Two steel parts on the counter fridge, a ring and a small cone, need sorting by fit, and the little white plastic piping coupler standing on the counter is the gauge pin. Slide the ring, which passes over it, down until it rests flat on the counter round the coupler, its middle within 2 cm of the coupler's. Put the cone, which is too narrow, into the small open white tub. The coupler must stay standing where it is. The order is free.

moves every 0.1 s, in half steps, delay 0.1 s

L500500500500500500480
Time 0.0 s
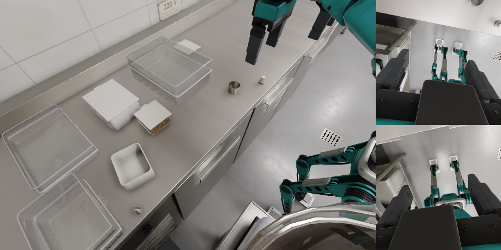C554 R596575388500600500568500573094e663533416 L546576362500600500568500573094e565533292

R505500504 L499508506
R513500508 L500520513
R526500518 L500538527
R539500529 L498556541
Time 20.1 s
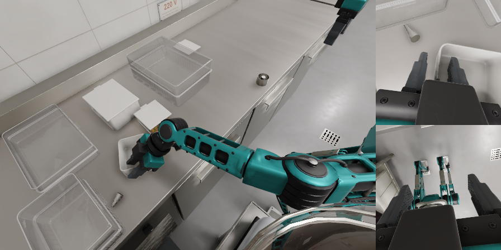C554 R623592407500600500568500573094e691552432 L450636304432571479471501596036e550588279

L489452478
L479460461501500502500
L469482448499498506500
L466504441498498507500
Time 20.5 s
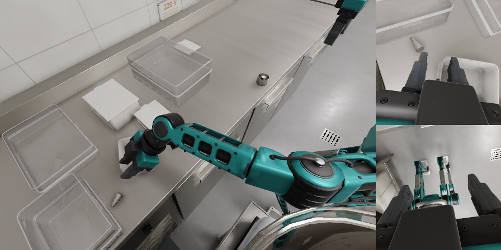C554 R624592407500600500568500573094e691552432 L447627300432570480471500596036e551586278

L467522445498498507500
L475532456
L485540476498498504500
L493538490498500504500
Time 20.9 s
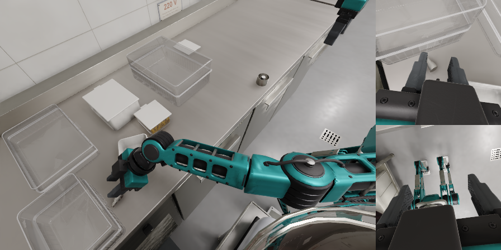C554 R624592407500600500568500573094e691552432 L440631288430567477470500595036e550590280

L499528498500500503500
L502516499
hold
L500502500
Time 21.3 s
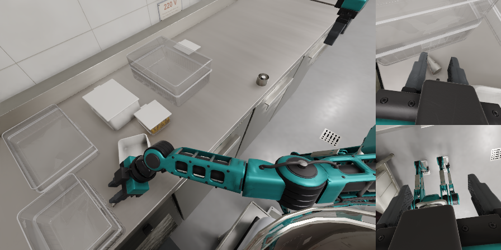C554 R624592407500600500568500573094e691552432 L440637286428566477469500595036e550593280

hold
hold
L500510500
L499520498
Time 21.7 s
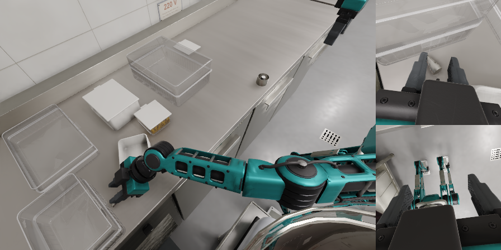C554 R624592407500600500568500573094e691552432 L440637286428566477469500595036e550594280

L499524498
L498524501
L500522500
L500518500
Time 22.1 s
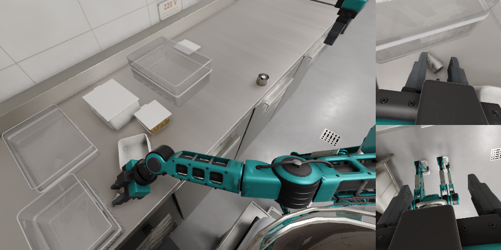C554 R624592407500600500568500573094e691552432 L439643286428566477469500595036e550596282

L499512498
L500506500
L503504498500496500500
L505502494500492500500
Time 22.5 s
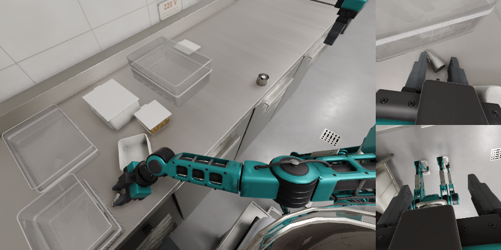C554 R624592407500600500568500573094e691552432 L439645286428566476469500595036e550598282

L510500490499488498500
L516498488500484497500
L516498485502480499500
L514500485502480499500
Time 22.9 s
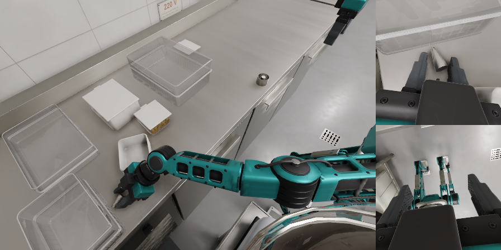C554 R624592407500600500568500573094e691552432 L442645284432566469459500591036e550597282

L510502490500486497500
L508502494500492497500
L505500496
L502500499500498500500
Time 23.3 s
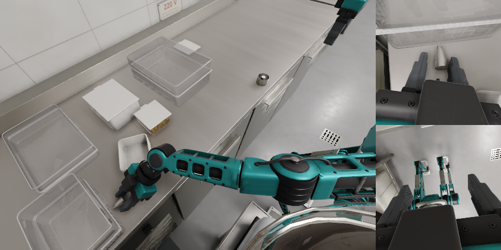C554 R624592407500600500568500573094e691552432 L444645282436568463451500587036e550597283

L500500500
hold
hold
hold
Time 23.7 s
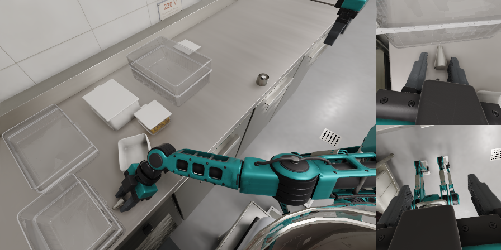C554 R624592407500600500568500573094e691552432 L444645282436568463450500587036e550597283

L498500501
L495500504500500500464
hold
hold
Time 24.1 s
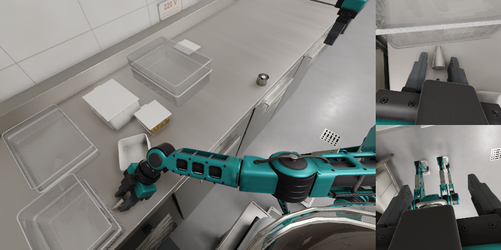C554 R624592407500600500568500573094e691552432 L444645282436568463450500587036e549597285

hold
L500500500
hold
hold
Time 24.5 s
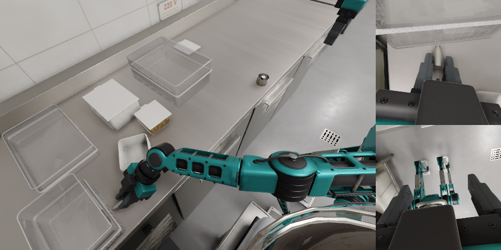C554 R624592407500600500568500573094e691552432 L444645282436568463450500587020e549597285

hold
L504492505
L507480510
L510464513
L509448516
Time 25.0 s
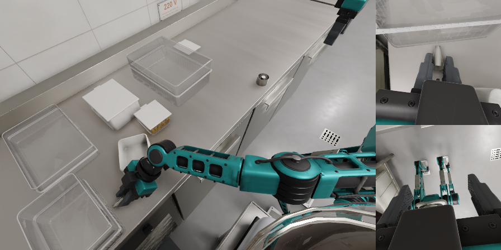C554 R624592407500600500568500573094e691552432 L445642284436567463450500587020e550595283

L508434521
L508426524500502500500
L508436541502510496500
L509456563503518490500
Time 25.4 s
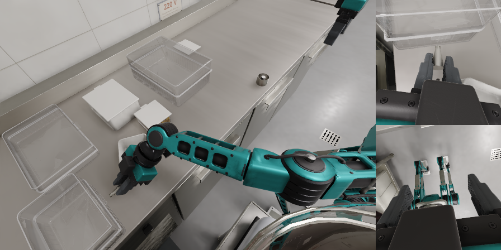C554 R624592407500600500568500573094e691552432 L447628289436568464452500587020e550588281

L510480580505526486500
L510498584506528485500
L509508576505526486500
L509510566504524489500
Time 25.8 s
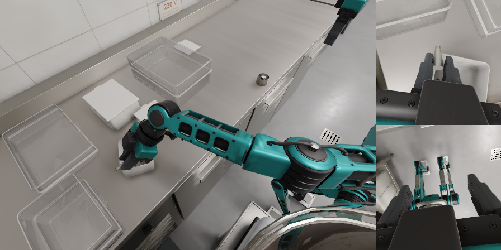C554 R624592407500600500568500573094e691552432 L449624306438575479469501595020e550585286

L506510548504516492500
L504508529502508496500
hold
L501500502
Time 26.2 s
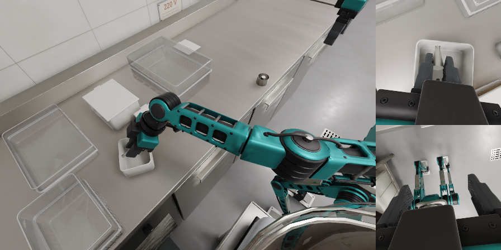C554 R623592407500600500568500573094e691552432 L450626315440579487479500598020e550586291

L500500500
hold
hold
L499510498
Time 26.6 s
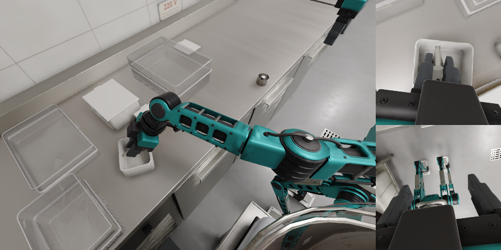C554 R624592407500600500568500573094e691552432 L450626315440579487479500598020e550586291

L499522498
L496538498
L494548499
L496548501
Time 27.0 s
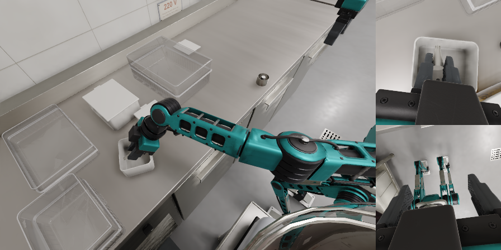C554 R624592407500600500568500573094e691552432 L450632315440579487479500598020e550588291

L497544500
L497536500
L497528500
L499518498
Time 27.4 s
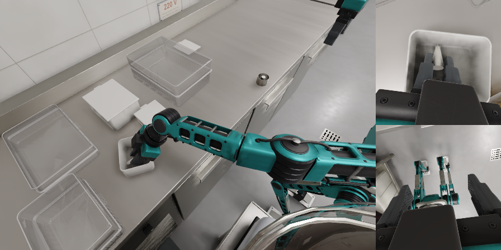C554 R623592407500600500568500573094e691552432 L449641315440579487479500598020e550593293

L499510498
L500506500
hold
L500500500
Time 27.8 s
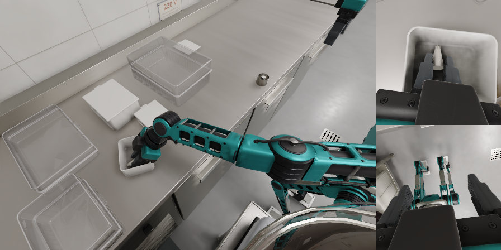C554 R624592407500600500568500573094e691552432 L449643315440579487479500598020e550594293

hold
L500500500500500500510
hold
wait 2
L500498500
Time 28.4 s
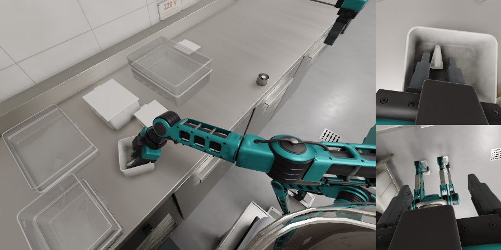C554 R624592407500600500568500573094e691552432 L449643315440579487479500598030e550594293

L501490502
L503476500
L507458500
L511440502500500500540
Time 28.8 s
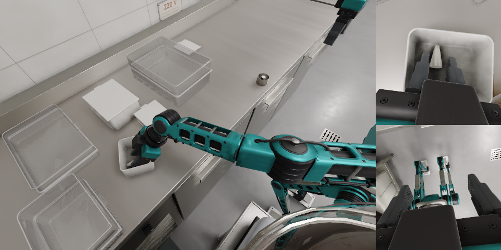C554 R623592407500600500568500573094e691552432 L449641315440579487479500598030e550593293

L516422511500500500540
L519412516500500500540
L521416522500500500540
L521430525499500498540e510460510
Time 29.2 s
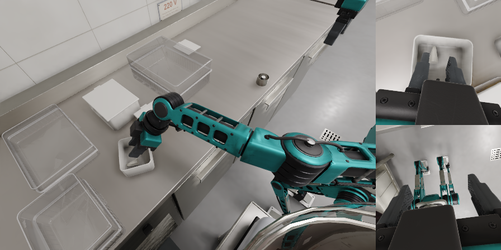C554 R624592407500600500568500573094e691552432 L452624317439578487479500598030e550585289

L515450521499500498540
L510468513500500500540
L505486506500500500540
L501498502500500500533
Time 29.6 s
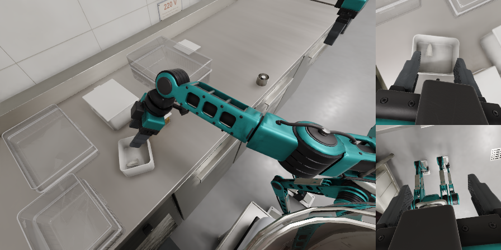C554 R624592407500600500568500573094e691552432 L456612321440579487479500598061e552578291

hold
hold
hold
L500500500
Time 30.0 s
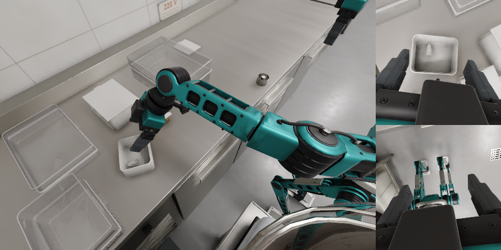C554 R624592407500600500568500573094e691552432 L456612321440579487479500598094e552578291

hold
hold
hold
hold
